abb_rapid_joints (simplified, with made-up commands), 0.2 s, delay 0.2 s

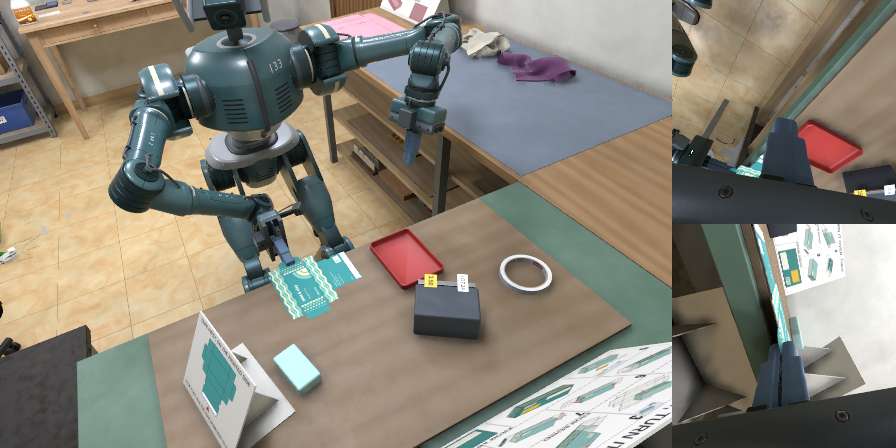R joints 88 20 -135 117 -16 -102 -141, 504 -94 12, 100 2 -1, 1 0 100, 0. L joints 108 56 -92 101 108 -86 -24, 471 226 142, 9 -24 -97, 94 35 0, 0. Torso joints 254. Base. Camera 1166 -223 693, -70 26 -66, 42 90 -9
T_ROB_R: MoveAbsJ [88.4,20.2,-134.9,117.2,-16.1,-102.0,-140.5], v10, fine, tool0;
T_ROB_R: g_MoveTo 0.3;
T_ROB_L: MoveAbsJ [107.6,55.7,-92.3,100.7,107.9,-86.4,-23.6], v10, fine, tool0;
T_ROB_L: g_MoveTo 0.0;
Set_torso [254.0];
Set_base [0.0,0.0,0.0];

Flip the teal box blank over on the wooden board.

T_ROB_R: MoveAbsJ [88.7,22.0,-132.7,118.8,-16.6,-101.6,-141.5], v50, fine, tool0;
T_ROB_R: g_MoveTo 0.0;
T_ROB_L: MoveAbsJ [107.8,55.7,-92.2,100.7,108.0,-86.5,-23.5], v10, fine, tool0;
Set_torso [252.7];
Set_base [0.1,0.1,0.0];
